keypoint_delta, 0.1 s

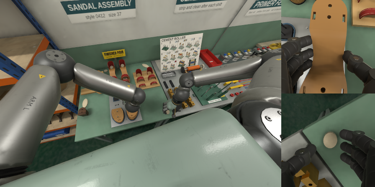R 214 657 257, -1 100 -1, -98 -1 18, 40, tips 0 -29 145, 23 27 146, 0 28 147, -23 28 147. L -76 605 341, -15 77 62, 97 0 23, 46, tips 0 33 145, 23 -33 146, 0 -31 146, -23 -33 146. Base. Head -19 58. Camera 707, 0 85 53, 100 0 0

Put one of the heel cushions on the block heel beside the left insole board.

R500501501496501499505501499t500500500i500500500m500500500r500500500 L500501500485501496514501502t500484496i500510498m500506498r500511498 B500500500
